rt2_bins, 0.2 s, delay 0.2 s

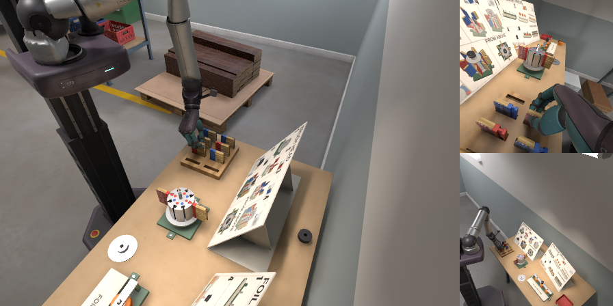R 359 266 936, 36 11 -93, 29 -96 0, 7, tips 15 35 124, 25 57 125, 6 57 125, -10 40 58, -21 40 53. Base. Camera 925 -215 1625, -46 54 -71, 74 67 3

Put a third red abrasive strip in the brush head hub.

0 137 118 157 126 127 154 255 128 128 128 128 128 128 128 128 128 127 129 127 128 128 128 128 128 128
